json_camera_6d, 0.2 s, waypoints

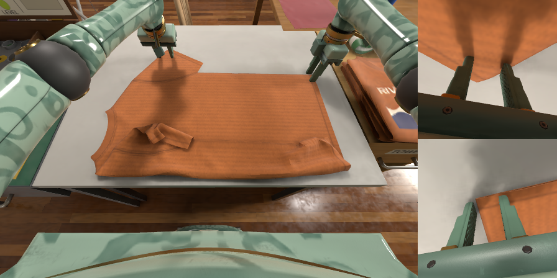R 361 -226 592, -2 51 86, -2 86 -51, 31. L -162 -318 632, -1 12 99, -100 -2 -1, 36. Base. Head 0 63. Camera 1199, 0 -45 -89
{"right": {"position": [0.361, -0.226, 0.592], "rotation": [1.000, 0.024, 0.006, -0.017, 0.857, -0.515], "gripper": 0.031}, "left": {"position": [-0.162, -0.318, 0.632], "rotation": [-0.017, 0.993, -0.117, -1.000, -0.018, -0.007], "gripper": 0.036}, "base": [0.000, 0.000, 0.000], "head": [0.002, 1.099]}

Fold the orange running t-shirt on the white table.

{"right": {"position": [0.360, -0.225, 0.595], "rotation": [1.000, 0.023, 0.006, -0.016, 0.857, -0.515], "gripper": 0.031}, "left": {"position": [-0.162, -0.317, 0.635], "rotation": [-0.017, 0.993, -0.117, -1.000, -0.017, -0.006], "gripper": 0.036}, "base": [0.000, 0.000, 0.000], "head": [0.002, 1.099]}
